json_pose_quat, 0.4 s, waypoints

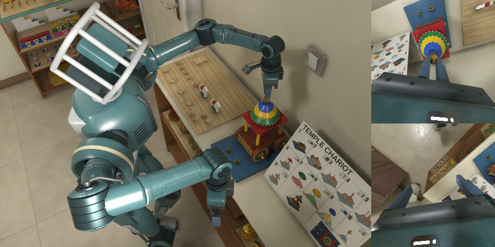R 392 -277 345, 0 0 -100, 0 100 0, 110. L 552 193 331, 1 0 -100, -5 100 0, 14. Base. Camera 432 -731 1238, -14 64 -76, 99 11 -9
{"right": {"position": [0.392, -0.277, 0.345], "rotation": [0.000, 0.000, -1.000, 0.000], "gripper": 0.110}, "left": {"position": [0.552, 0.193, 0.331], "rotation": [0.004, -0.025, 1.000, -0.001], "gripper": 0.014}, "base": [0.000, 0.000, 0.000]}

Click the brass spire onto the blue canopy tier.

{"left": {"position": [0.552, 0.193, 0.321], "gripper": 0.000}}
